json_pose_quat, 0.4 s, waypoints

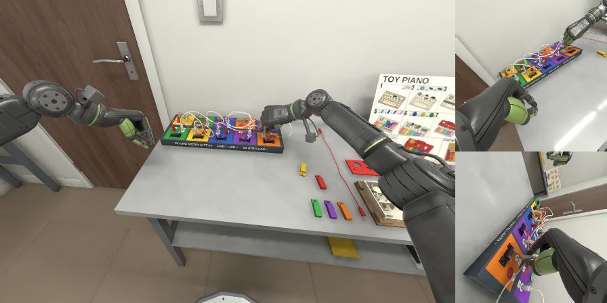R 687 -83 72, 55 15 -82, -11 99 10, 0, tips 14 37 124, 17 58 126, 7 45 64, -10 42 57, -22 41 52. L 472 279 143, -9 -38 -92, -97 24 -1, 0, tips 15 -39 123, 18 -49 125, 6 -44 70, -9 -40 61, -21 -39 55. Base. Head 6 42. Camera 105 10 466, 74 7 -67, 10 -100 0
{"right": {"position": [0.687, -0.083, 0.072], "rotation": [0.289, -0.039, 0.954, 0.066], "gripper": 0.000, "thumb": [0.014, 0.037, 0.124], "index": [0.017, 0.058, 0.126], "middle": [0.007, 0.045, 0.064], "ring": [-0.010, 0.042, 0.057], "little": [-0.022, 0.041, 0.052]}, "left": {"position": [0.472, 0.279, 0.143], "rotation": [0.154, 0.604, -0.772, 0.125], "gripper": 0.000, "thumb": [0.015, -0.039, 0.123], "index": [0.018, -0.049, 0.125], "middle": [0.006, -0.044, 0.070], "ring": [-0.009, -0.040, 0.061], "little": [-0.021, -0.039, 0.055]}, "base": [0.000, 0.000, 0.000], "head": [0.100, 0.733]}

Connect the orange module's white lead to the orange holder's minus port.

{"right": {"thumb": [0.015, 0.045, 0.122], "index": [0.018, 0.049, 0.124], "ring": [-0.010, 0.041, 0.058], "little": [-0.021, 0.041, 0.051]}, "left": {"position": [0.472, 0.278, 0.144], "thumb": [0.014, -0.037, 0.124], "index": [0.017, -0.051, 0.125], "middle": [0.006, -0.044, 0.068], "ring": [-0.010, -0.041, 0.062], "little": [-0.021, -0.040, 0.055]}}
